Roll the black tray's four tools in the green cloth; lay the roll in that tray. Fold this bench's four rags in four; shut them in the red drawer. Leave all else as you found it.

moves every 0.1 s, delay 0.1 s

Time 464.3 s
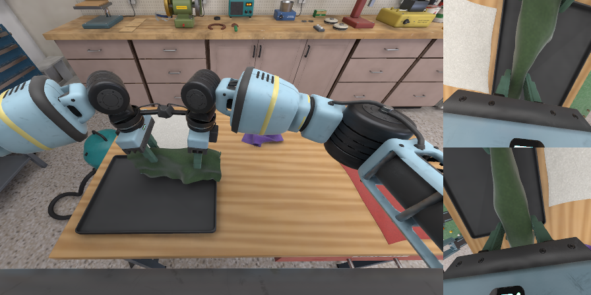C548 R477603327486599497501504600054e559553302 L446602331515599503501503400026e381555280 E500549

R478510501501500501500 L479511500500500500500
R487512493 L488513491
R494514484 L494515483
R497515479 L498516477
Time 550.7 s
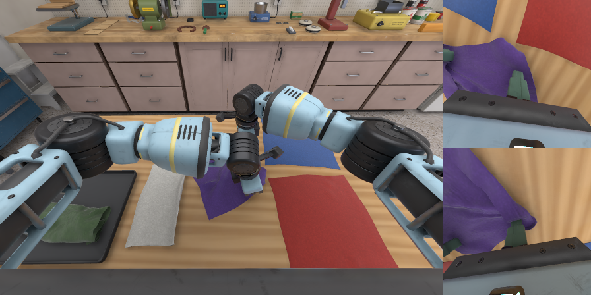C548 R520623354500600500500500600000e575561301 L525623317523596519517515403000e437558302 E500549

L500504486
L500504486
L500504486
L500504485
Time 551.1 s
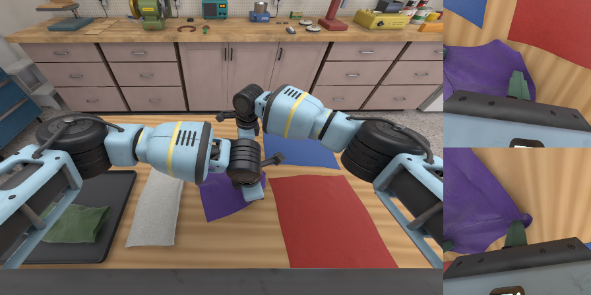C548 R520623354500600500500500600000e575561301 L525623312523596519517515403000e436559302 E500549

L500504485
R500501501500500500500 L500504485
L500504488
hold
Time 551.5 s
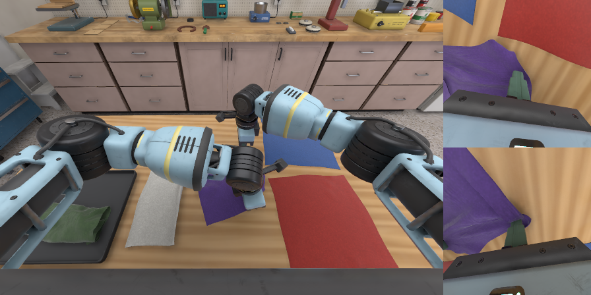C548 R519623354500600500500500600000e575561301 L525623308523596519517515403000e437559302 E500549

hold
hold
L500504494
L500504489
L500504486
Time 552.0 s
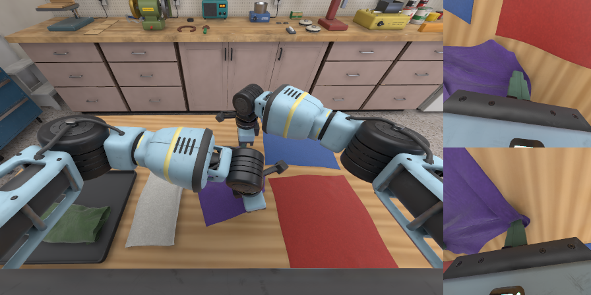C548 R519623354500600500500500600000e575561301 L525623306523596519517516403000e437560302 E500549

L500504485
L500504485
L500504484
L500504485
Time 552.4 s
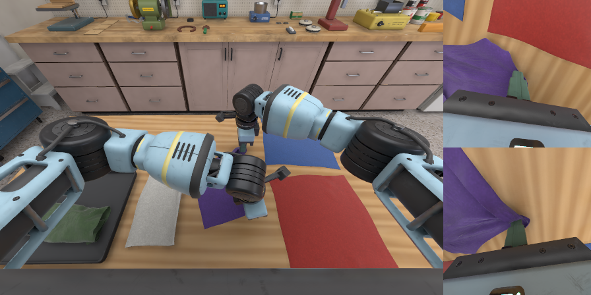C548 R519623354500600500500500600000e575561301 L525623301523596519517515403000e437560302 E500549

L500504485
L500504486
L500504488
L500503493
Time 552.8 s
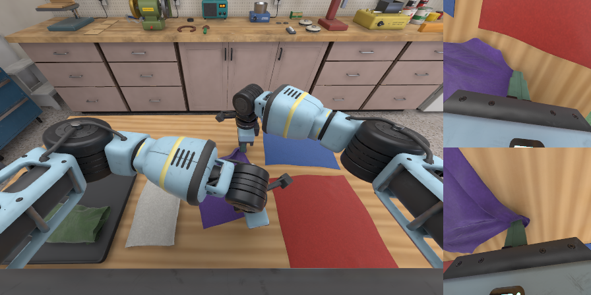C548 R519623354500600500500500600000e575561301 L525623297522596519517516403000e438561302 E500549

hold
hold
hold
hold
R501494504 L500496496
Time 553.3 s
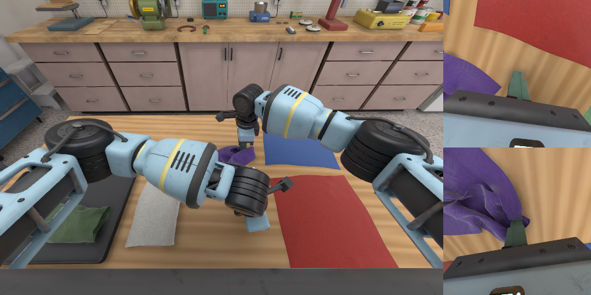C548 R519623354500600500500500600000e575561300 L525623296522596519517516403000e438561302 E500549

R501488508 L500490496
R500482509 L501483500
R500482507 L500483501
R501485503 L497485501
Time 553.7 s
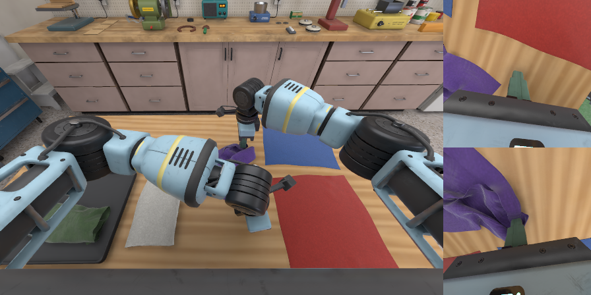C548 R520617357500600500500500600000e573558301 L525617295522596518517515402000e438558302 E500549

R502489497500500501510 L493488503499501501510
R503490492500499501508 L487490505498501502508
R505490488500499501508 L482491507498500502509
R506490484500498501500 L476491508497501503500
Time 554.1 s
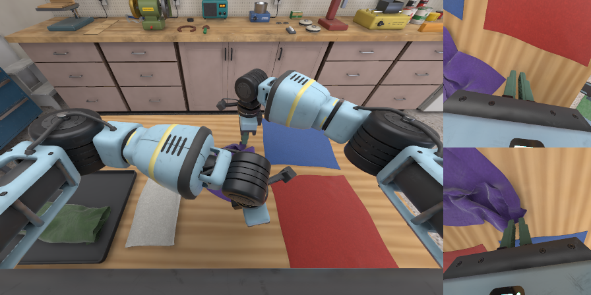C548 R521612354499600500499500600011e578556301 L520612297521597516516513402007e433555302 E500549

R507491481499498501507 L471492509497501504511
R508492478499498501500e523496495 L468492511496501504500e472488498
R509492476500498501507 L466493512496501504507
R509492476500498501500 L465493513496502504500
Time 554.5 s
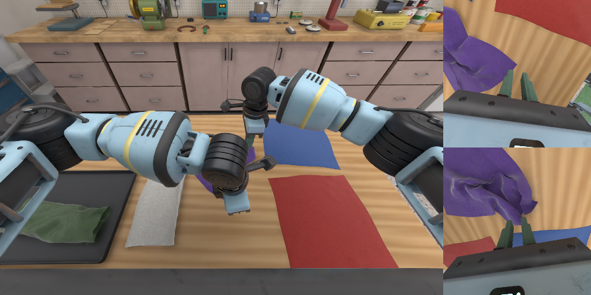C548 R524609346498600500497500600024e588555299 L509609301516598511514509401024e422551301 E500549

R509494475499498501506 L464494513496502505506
R509495476499498501500 L464494513496501505500
R509495477500498501505 L466495512496501504505
R508496478500498501500 L469496510496501504500
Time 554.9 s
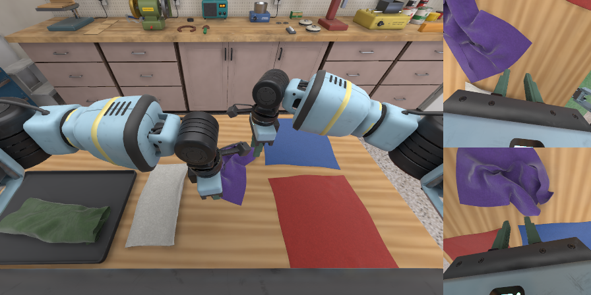C548 R528606336496600500494500600035e597555295 L493606306510599505511504401035e410548298 E500549

R507497480500498501503 L473497509496501504503
R506498484 L478498508497501503500
R505499488499499500500 L483499507
R502499493499499500500 L490500504499500501500
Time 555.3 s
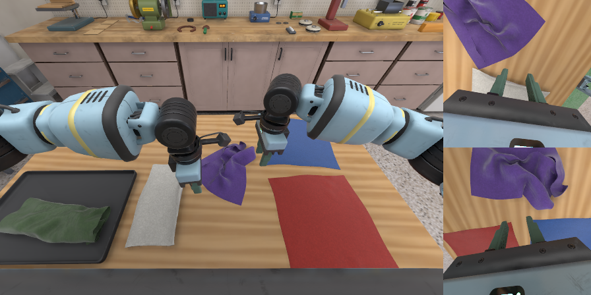C548 R531604327495600500491500600039e603556293 L482605311506600500509499400039e403547296 E500549

hold
R500500500
hold
L501500500500501500497
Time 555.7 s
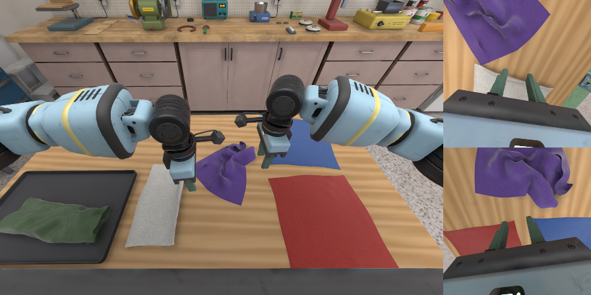C548 R531604326495600499491500600039e603556292 L481605311505600499509499400039e403547296 E500549

R498501498500501500500 L500501502500503500500
R496502495500503500500 L499502506500505500495e502497501
R494503492500504500500 L499503509500508500500
R492503491500505500500 L499503511501510500495
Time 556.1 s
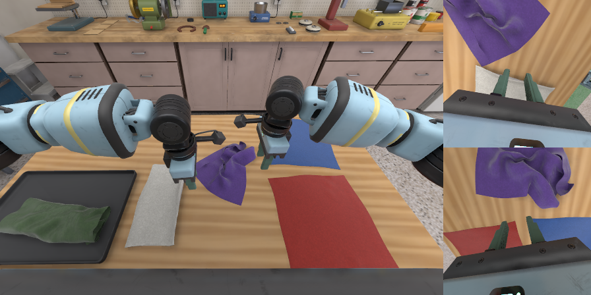C548 R530605325495600500493500600039e603556293 L481605312505600499504499400032e403547296 E500549

R491503489500506500500e497499501 L499505511501512500500
R490504488501507500500 L499505513500513500495
R490505488501507500500 L499505514500514500500
R490507488500507500500 L499506513501515500495
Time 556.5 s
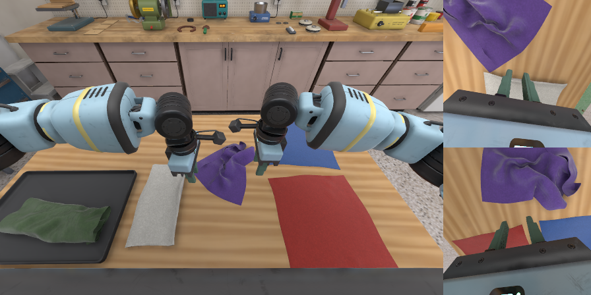C548 R526607320495600501504499600039e601557293 L480608319505600498483499402022e404548296 E500549

R490505488500507500500 L499506513501515500500
R490505488500507500500 L499506513501514500496
R490506490500507500500 L500507511501514500500
R491507491500507500500 L500507510501513500496
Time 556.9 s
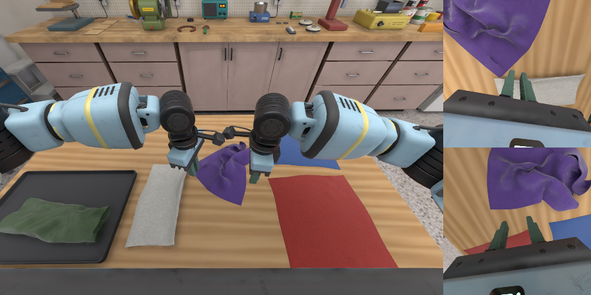C548 R521609315495600501515499599039e599560294 L480611324504600498461500408013e406549297 E500549

R491508491500507500500 L500507510500513500500
R491509491499507500500 L500508510500514500500
R491510491500507500500 L500509509501514500500
R491511492500507499500 L500509509501514501492
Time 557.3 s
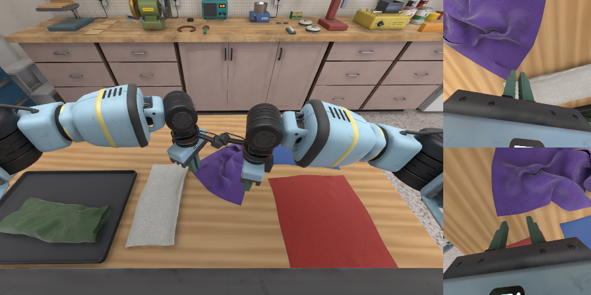C548 R518612311496600501524500597039e596562295 L480613328504600498446500416008e408551298 E500549

R492511492500506499500 L500509507501513501500
R493510493500506500500 L500508507501512500500
R494507495500505500500 L500506505500509500500
R496505496500503499500 L500504504500506501500
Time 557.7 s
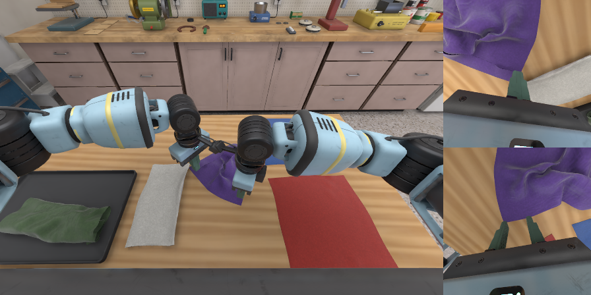C548 R515617308496600501533500594039e593565295 L480617331503600498431501428000e410553298 E500549

R498503498 L500503502
L500501501500501500500
hold
hold
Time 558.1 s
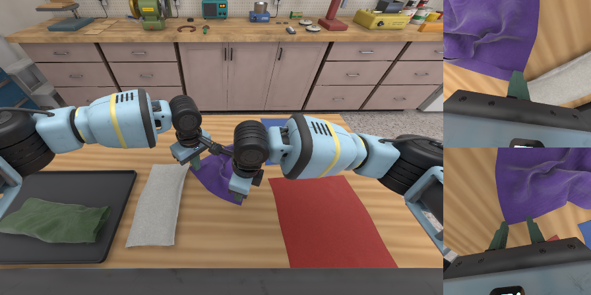C548 R514618307497600502534499594039e592566295 L480618332502600498428500431000e411553298 E500549

R500503500 L500503500e500497501
R500506500 L500505500
R500508499 L500507500
R499508499 L500508500
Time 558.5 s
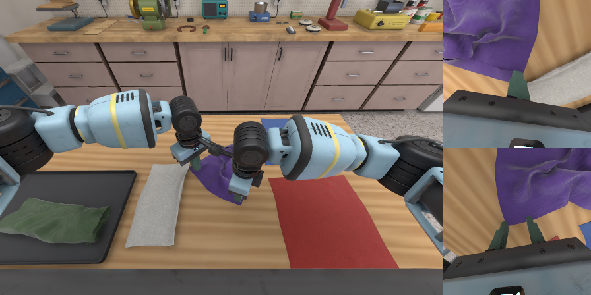C548 R514619307497600501534499594039e592567295 L480619331502600498428500431000e411552298 E500549

R499508499 L500508500
R500506499e501500499 L500506500
Re501498500
hold
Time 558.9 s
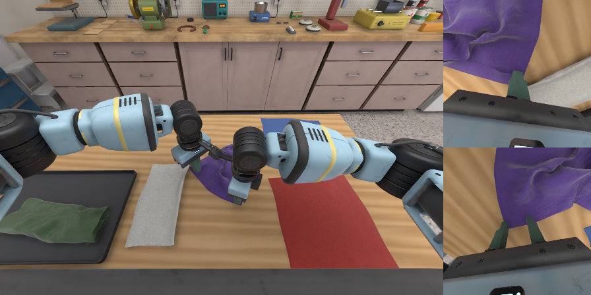C548 R514622307497600502534499594039e592567295 L480622332502600498428500431000e411554298 E500549

hold
hold
hold
R500502500
R500503500
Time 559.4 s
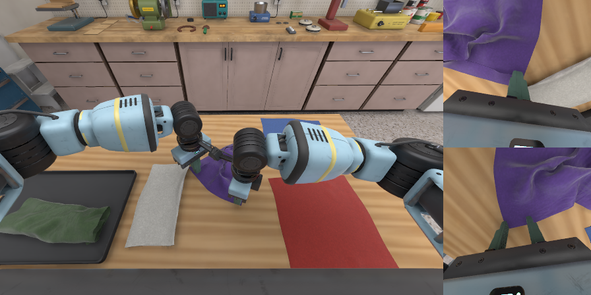C548 R514622307497600502534499594039e592567295 L480622331502600498428500431000e411554298 E500549

R500504500
R499503500
R499503500
R500504500500500500493
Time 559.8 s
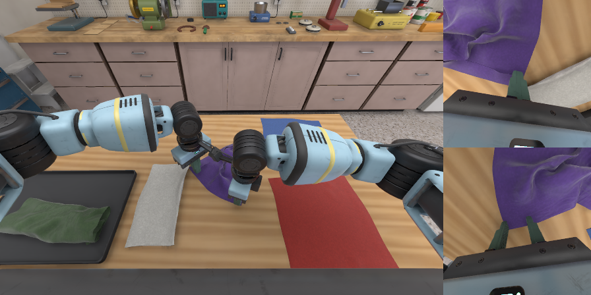C548 R514623307497600502534499594039e592568295 L480622331502600498428500431000e411554298 E500549

R501504501
R501503502500501500494
R502503503
R502503503500500500495
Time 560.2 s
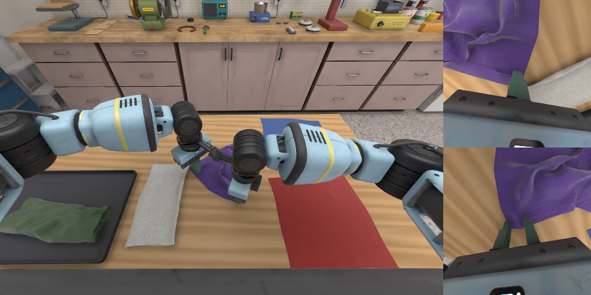C548 R514624307497600501535500594027e592568295 L480622331502600498428500431000e411554298 E500549

R502503503
R501503503500500500494
R502503503
R502503503500500500495
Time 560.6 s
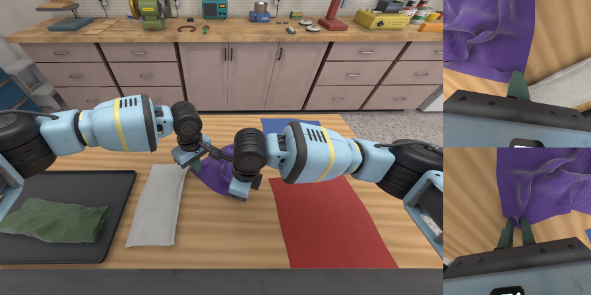C548 R514624308497600501534500594016e592568295 L480622331502600498428500431000e411554298 E500549

R502503503
R502503503500500500494
R502503504500500500494
R502503505
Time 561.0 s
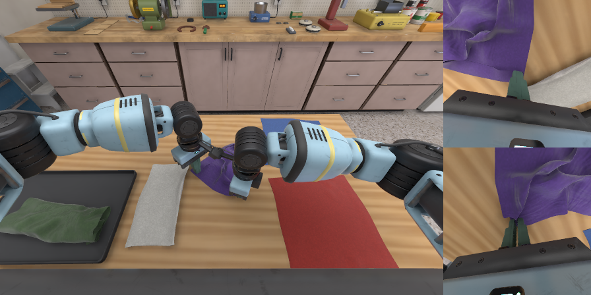C548 R514623309496600501534500594003e593568294 L480622331502600498428500431000e411554298 E500549

hold
hold
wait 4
L500501500
L500502500
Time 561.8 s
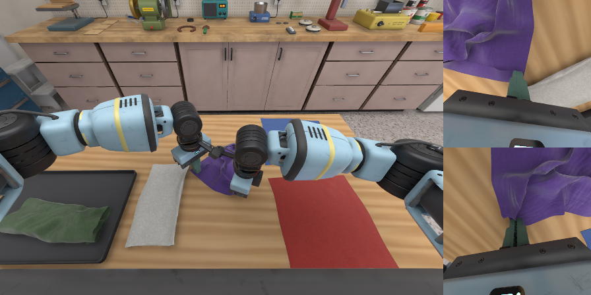C548 R515623310496600501534500594003e593568294 L480622331502600498428500431000e411554298 E500549

hold
L500501501
L500501501
hold
L500502500
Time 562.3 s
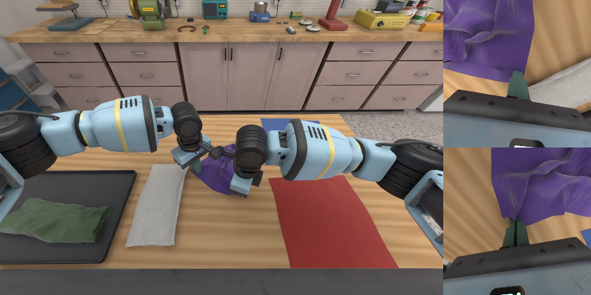C548 R515624310496600501534500594003e593568294 L480623332502600498428500431000e411554298 E500549

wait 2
R502500500
R503499499
R504498497
R504496496
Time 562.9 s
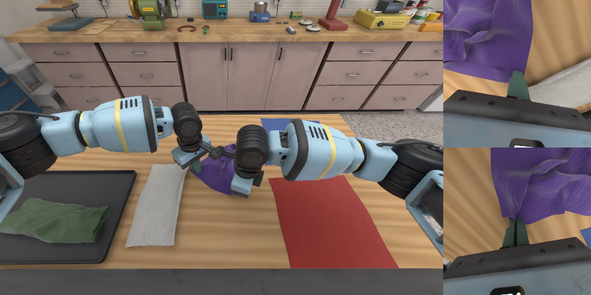C548 R515623310497600501534500594003e594568294 L480623331502600498428500431000e411554298 E500549

R505496496
R505498496
R506499496
R507500495
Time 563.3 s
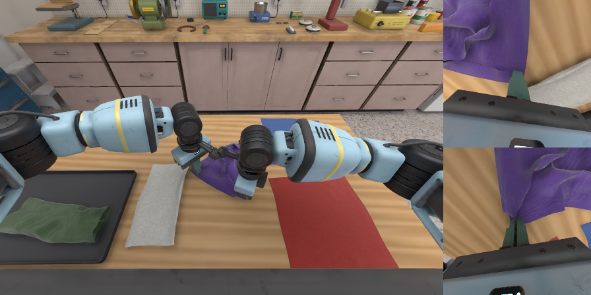C548 R518622308497600501534500594003e596567293 L480623331502600498428500431000e411554298 E500549

R508500494
R508500493
R507500494500500499500
R507500495 L500501500
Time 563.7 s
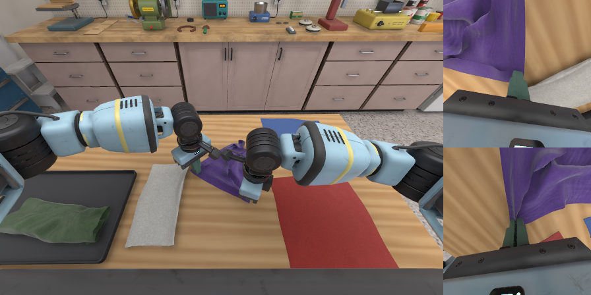C548 R521622305497600501534500594003e599567292 L480623331502600498428500431000e411554298 E500549

R507500495
R505500496
R503500498500500500500
hold
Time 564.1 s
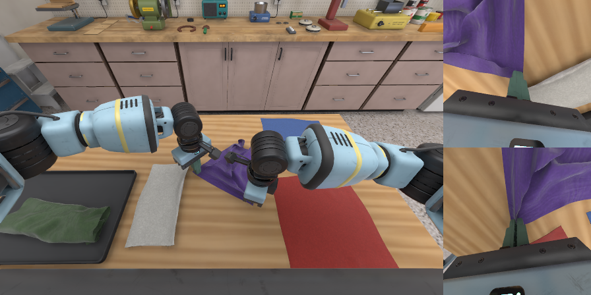C548 R523622303497600501534500594003e601567291 L480623331502600498428500431000e411554298 E500549

hold
hold
R501501499
R502500498
R504500498
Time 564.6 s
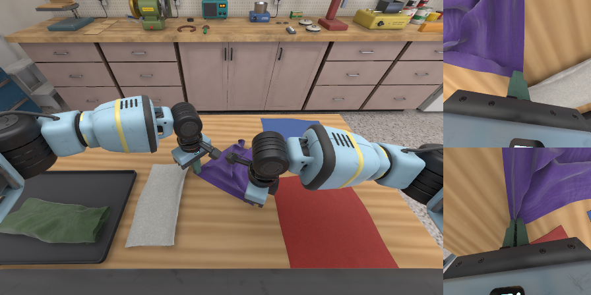C548 R523622303497600501534500594003e602567290 L480623331502600498428500431000e411554298 E500549

R505500498
R505500497
R504500497
R504500498
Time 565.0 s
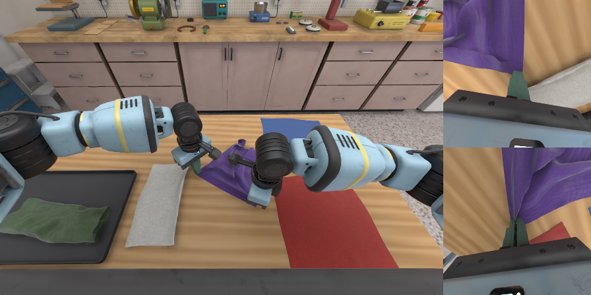C548 R525622302497600501534500594003e603567289 L480623331502600498428500431000e411555298 E500549

R503500499
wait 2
L500501500
hold
L500500500
L498498501
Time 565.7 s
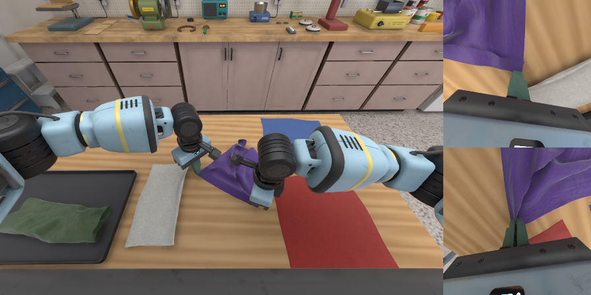C548 R526622302497600501534500594003e604567289 L480623331502600498428500431000e411555298 E500549

L497495503
L497493503
L498492502500499500511
L501490501500496500500
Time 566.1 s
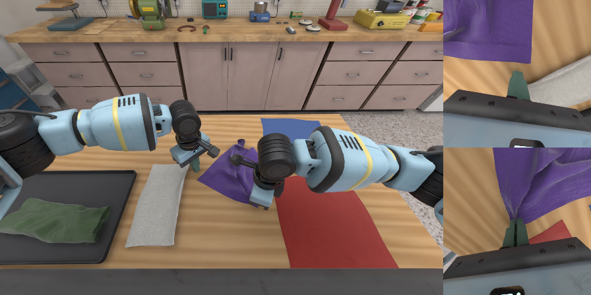C548 R526622302497600501534500594003e604567289 L479621332502600498428500431000e410553298 E500549

L506489501500493500528
L511490500500489500500
L512491500500487500515
L511492500500488501500
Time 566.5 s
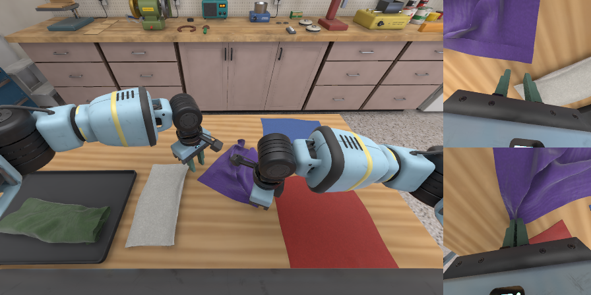C548 R526622302497600501534500594003e604567289 L482617332503600498437500422035e413552299 E500549

L509494500500490501500
L506497499500494500500
hold
L500500500
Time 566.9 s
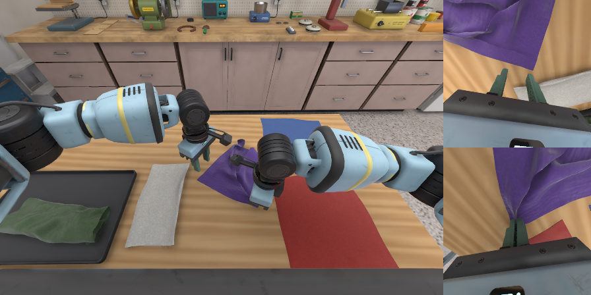C548 R526622302497600501534500594003e604567289 L485614332502600499447500415039e415551300 E500549

hold
hold
L501502496500501500500
L502504493500502500500
L503506490500503500500
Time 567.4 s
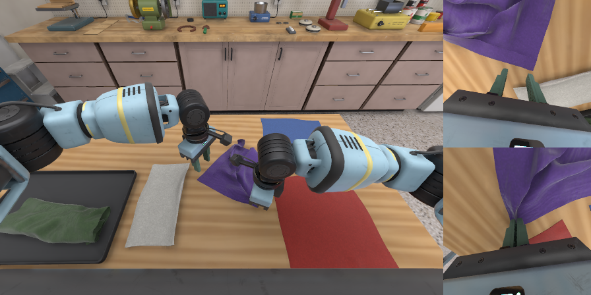C548 R526622302497600501534500594003e604567289 L485615331502600498446500416039e415552300 E500549

L504508489500503500500
L503508491
L502508494500501500500
L501508497
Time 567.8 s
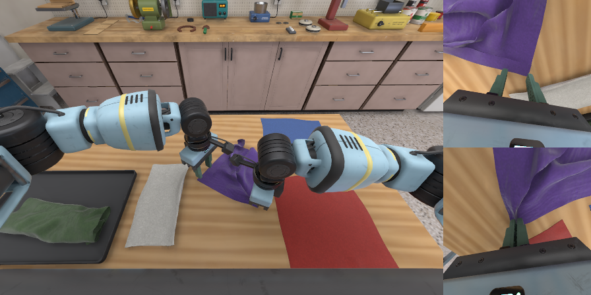C548 R526622302497600501534500594003e604567289 L487618327502600499444500417039e415554299 E500549

L500509500e500501500
L500508501
L500506500
hold
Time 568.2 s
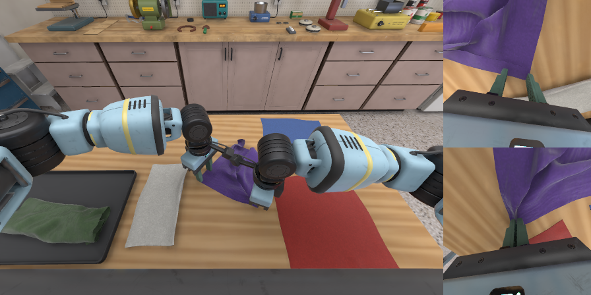C548 R526622302497600501534500594003e604567289 L487622327502600498443500418039e415554299 E500549

hold
hold
L500501500
L500502500
L500503500
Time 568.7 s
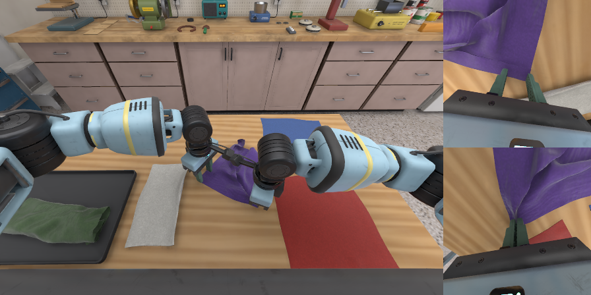C548 R526622302497600501534500594003e604567289 L487622327502600499443500418039e415555299 E500549

L500503500
L500504500
L500504500
L500504500500500500492
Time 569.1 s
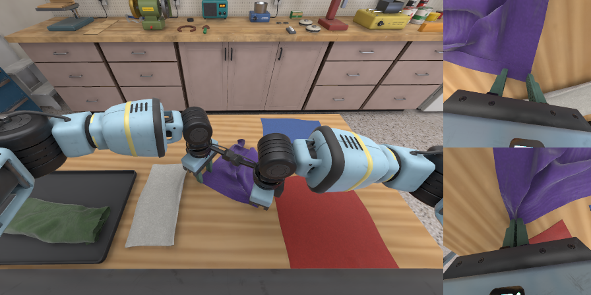C548 R526622302497600501534500594003e604567289 L487623327502600499443500418039e415555300 E500549

L501503501
L501503502500500500495
R500500500 L501503502
L501503502500500500494
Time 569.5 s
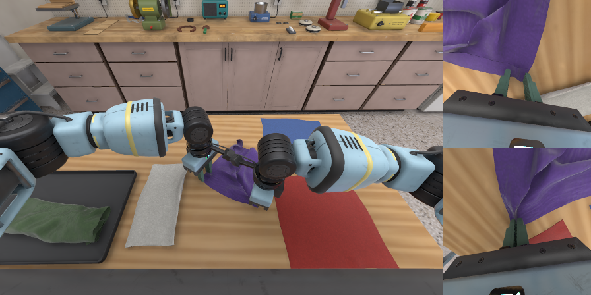C548 R526622302497600501534500594003e604567289 L487623327502600498443500418028e416555300 E500549

L501503502
L501503502500500500494
L501503502
L501503502500500500494
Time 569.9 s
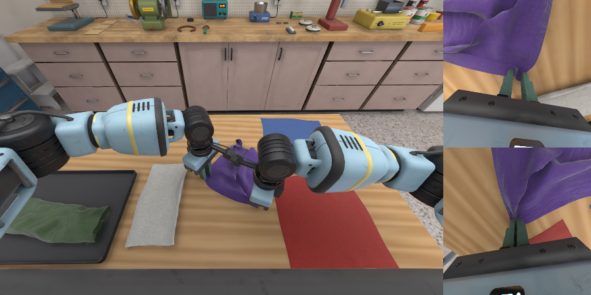C548 R526622302497600501534500594003e604567289 L488623328502600498443500418017e416555300 E500549

L501503502
L501503502500501500494
L502503503500501500494
L502503503500500500500
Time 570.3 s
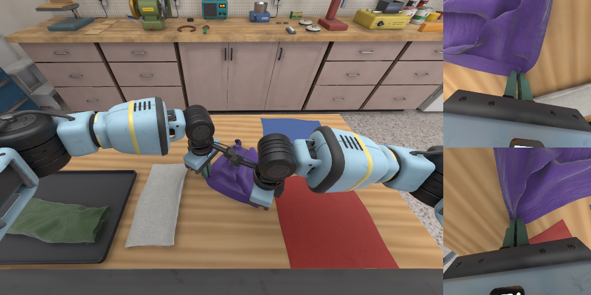C548 R526622302497600501534500594003e604567289 L488623329502600498443500418003e417555300 E500549

hold
hold
hold
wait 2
R501495501 L499496500500499500500
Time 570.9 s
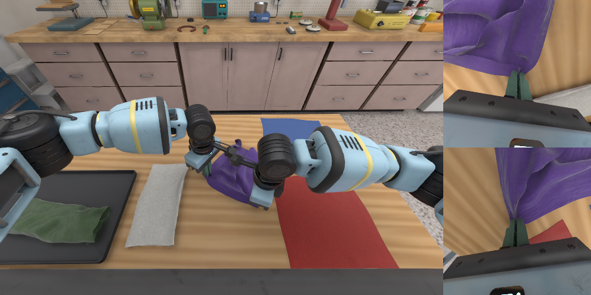C548 R526622302497600501534500594003e604567289 L489623329502600498443500418003e418555300 E500549

R501488502 L499489500500498499500
R500480503500500501500 L498480500500497499500
R500476503 L497474498500496499500
R501474504500500501500 L497471497500495499500
